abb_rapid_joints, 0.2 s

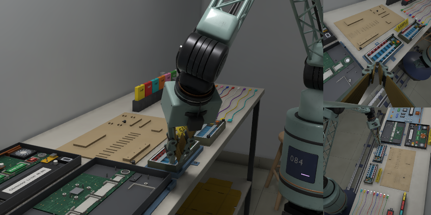R joints -10 42 95 -28 65 139, 765 -18 892, -22 -47 -86, -92 39 2, 10. Torso joints 15. Base. Camera 1403 696 1299, -61 -74 -28, -78 63 2
MoveAbsJ [-9.8,42.0,95.1,-27.8,64.7,139.3], vmax, fine, tool0;
g_MoveTo 10.4;
Set_torso [15.3];
Set_base [0.0,0.0,0.0];

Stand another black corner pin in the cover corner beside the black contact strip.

MoveAbsJ [-10.5,42.1,95.8,-29.0,64.0,140.8], vmax, fine, tool0;
g_MoveTo 0.0;
